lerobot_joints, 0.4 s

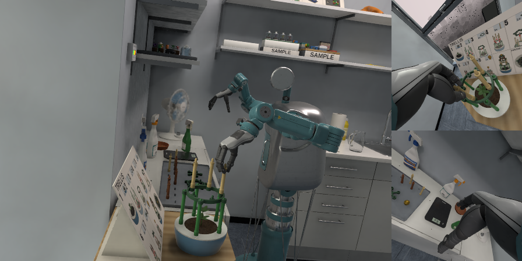R joints 86 66 -36 132 81 -107 55, 411 -290 347, 0 0 -100, 100 0 0, 96, tips 15 -12 123, 21 106 124, 4 106 125. L joints 88 107 -67 95 73 -69 38, 369 682 281, 7 1 -100, -69 -72 -5, 14, tips 16 -32 125, 22 -62 125, 4 -61 124. Torso joints 284. Base. Camera 417 1711 607, 6 -98 -20, -99 -9 12
{"right_j1.pos": 85.8, "right_j2.pos": 66.1, "right_j3.pos": -36.3, "right_j4.pos": 131.6, "right_j5.pos": 80.7, "right_j6.pos": -106.8, "right_j7.pos": 55.2, "right_grip.pos": 100, "right_thumb_x.pos": 15.0, "right_thumb_y.pos": -12.0, "right_thumb_z.pos": 123.1, "right_index_x.pos": 21.2, "right_index_y.pos": 105.6, "right_index_z.pos": 124.3, "right_middle_x.pos": 4.0, "right_middle_y.pos": 106.3, "right_middle_z.pos": 125.3, "left_j1.pos": 88.4, "left_j2.pos": 107.1, "left_j3.pos": -67.3, "left_j4.pos": 95.0, "left_j5.pos": 72.8, "left_j6.pos": -68.7, "left_j7.pos": 37.5, "left_grip.pos": 15, "left_thumb_x.pos": 15.7, "left_thumb_y.pos": -32.2, "left_thumb_z.pos": 124.9, "left_index_x.pos": 21.9, "left_index_y.pos": -61.7, "left_index_z.pos": 125.5, "left_middle_x.pos": 3.7, "left_middle_y.pos": -61.4, "left_middle_z.pos": 124.1, "t1.pos": 284.1, "forward.pos": 0.0, "left.pos": 0.0, "turn_left.pos": 0.0}

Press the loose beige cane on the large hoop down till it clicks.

{"right_j1.pos": 85.9, "right_j2.pos": 66.2, "right_j3.pos": -36.2, "right_j4.pos": 131.7, "right_j5.pos": 80.7, "right_j6.pos": -106.8, "right_j7.pos": 55.3, "right_grip.pos": 100, "right_thumb_x.pos": 15.0, "right_thumb_y.pos": -12.0, "right_thumb_z.pos": 123.1, "right_index_x.pos": 21.2, "right_index_y.pos": 105.6, "right_index_z.pos": 124.3, "right_middle_x.pos": 4.0, "right_middle_y.pos": 106.3, "right_middle_z.pos": 125.3, "left_j1.pos": 88.0, "left_j2.pos": 104.7, "left_j3.pos": -63.1, "left_j4.pos": 93.3, "left_j5.pos": 71.4, "left_j6.pos": -74.4, "left_j7.pos": 35.5, "left_grip.pos": 18, "left_thumb_x.pos": 14.6, "left_thumb_y.pos": -30.3, "left_thumb_z.pos": 124.8, "left_index_x.pos": 21.4, "left_index_y.pos": -63.2, "left_index_z.pos": 125.6, "left_middle_x.pos": 3.7, "left_middle_y.pos": -62.5, "left_middle_z.pos": 125.0, "t1.pos": 284.1, "forward.pos": 0.0, "left.pos": -0.1, "turn_left.pos": 0.0}
